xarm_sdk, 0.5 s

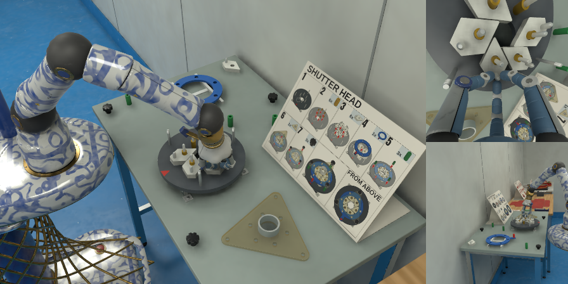R 509 -178 82, 16 31 -94, 95 19 23, 11, tips 0 -13 147, 13 8 147, -11 6 146. Base. Camera 278 -1025 994, 18 70 -69, 96 -29 -4
arm.set_servo_cartesian([508.7, -177.8, 81.8, 166.2, -15.3, 105.0])
arm.set_gripper_position(67)
arm.move_thumb(0.0, -13.3, 146.7)
arm.move_index(12.9, 7.5, 146.8)
arm.move_middle(-10.8, 6.3, 146.4)
base.move(0.0, 0.0, 0.0)

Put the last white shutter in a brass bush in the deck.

arm.set_servo_cartesian([508.8, -177.3, 95.5, 166.2, -15.3, 104.9])
arm.set_gripper_position(132)
arm.move_thumb(0.0, -18.0, 146.7)
arm.move_index(16.7, 9.0, 146.5)
arm.move_middle(-16.5, 9.7, 146.4)
base.move(0.0, -0.1, 0.0)
